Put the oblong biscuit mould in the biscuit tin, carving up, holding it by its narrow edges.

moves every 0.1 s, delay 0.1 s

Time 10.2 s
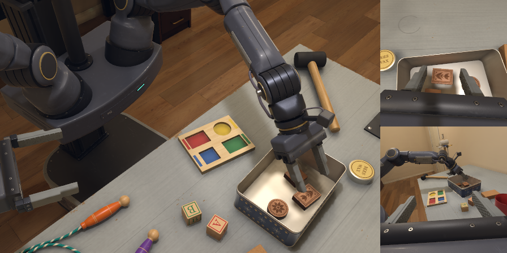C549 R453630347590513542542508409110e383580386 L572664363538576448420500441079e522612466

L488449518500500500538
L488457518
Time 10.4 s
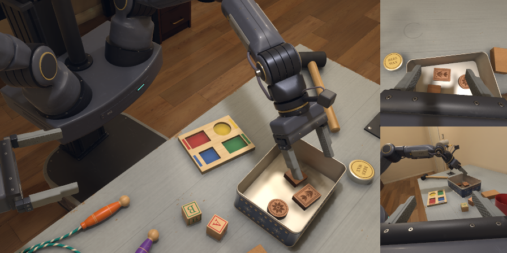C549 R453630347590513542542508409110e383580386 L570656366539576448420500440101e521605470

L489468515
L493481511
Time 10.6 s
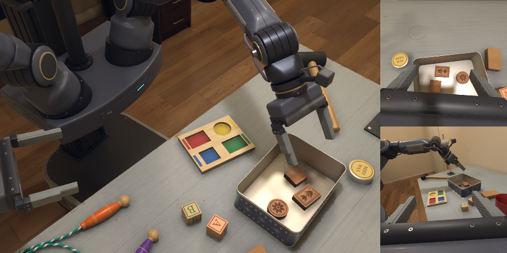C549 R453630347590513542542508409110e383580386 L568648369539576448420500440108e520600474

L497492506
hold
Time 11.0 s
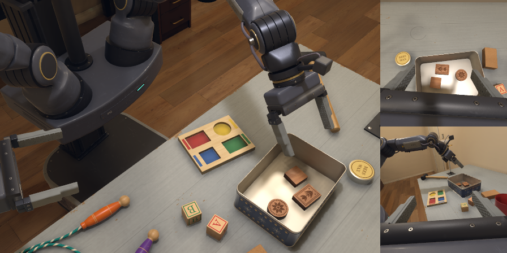C549 R453630347590514542542508409110e383580386 L567647370538576448420500440110e519599475

hold
hold
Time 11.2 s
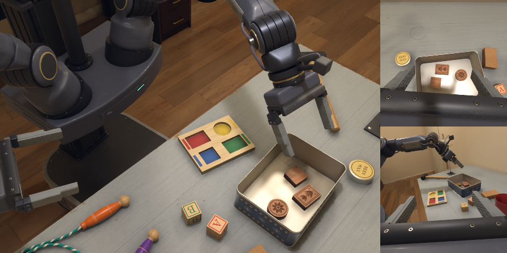C549 R453630347590514542542508409110e383580386 L567647370538576448420500440110e519599475

hold
hold
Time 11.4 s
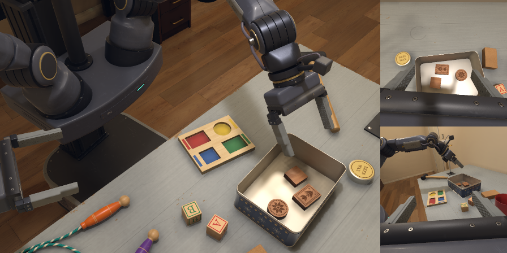C549 R453630347590514542542508409110e383580386 L567647370538576448420500440110e519599475

hold
hold
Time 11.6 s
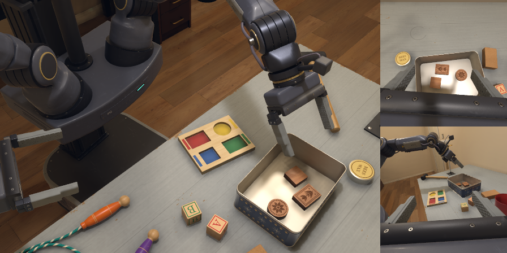C549 R453630347590514542542508409110e383580386 L567647370538576448420500440110e519599475

done
